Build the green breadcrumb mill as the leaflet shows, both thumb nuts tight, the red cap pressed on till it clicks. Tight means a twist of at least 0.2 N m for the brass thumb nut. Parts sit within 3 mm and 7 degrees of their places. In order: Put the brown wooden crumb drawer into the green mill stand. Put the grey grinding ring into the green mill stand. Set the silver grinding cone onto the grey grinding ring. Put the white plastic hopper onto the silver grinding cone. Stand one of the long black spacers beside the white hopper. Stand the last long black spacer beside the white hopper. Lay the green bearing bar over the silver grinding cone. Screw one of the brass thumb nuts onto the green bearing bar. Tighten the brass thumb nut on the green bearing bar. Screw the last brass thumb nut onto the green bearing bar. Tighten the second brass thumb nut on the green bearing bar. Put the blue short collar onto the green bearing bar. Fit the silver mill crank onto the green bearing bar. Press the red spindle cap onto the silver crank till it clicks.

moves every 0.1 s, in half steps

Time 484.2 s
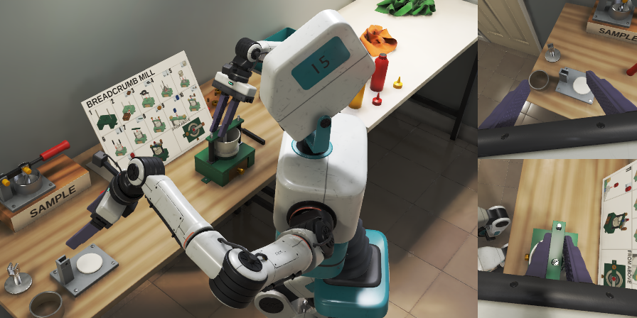C540 R490772603467587462425500566023e570740669 L417750482437576513521500598102e508711417

R500504500500500500510
R500502500500500500509
hold
hold
hold
hold
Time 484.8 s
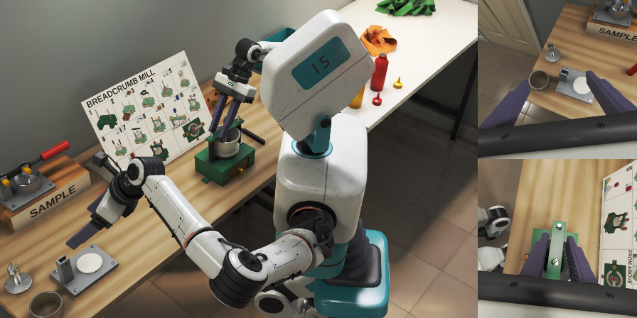C540 R490772603467587462425500566032e570741669 L417750482437576513521500598102e508711417

hold
hold
R500470500
R500440504
R499420522505494498500
R497418546509488496500
